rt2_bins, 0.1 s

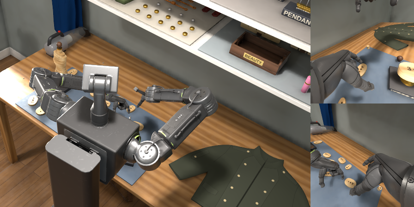R 490 55 291, -7 40 -91, 99 16 -1, 51, tips 13 -4 104, 13 83 105, 5 37 62, -9 33 55, -18 32 50. L 469 152 153, -27 -44 -86, -85 53 -1, 45, tips 13 1 105, 13 -78 105, 5 -36 62, -8 -34 55, -18 -33 50. Base. Camera -721 -552 1596, 66 29 -70, 50 -86 11

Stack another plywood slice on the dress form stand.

0 131 128 110 128 128 128 91 128 128 128 128 128 128 128 128 128 128 128 128 128 128 128 128 139 128 128 128 142 111 128 128 128 128 128 128 128 128 128 128 128 128 128 128 128 128 128 128
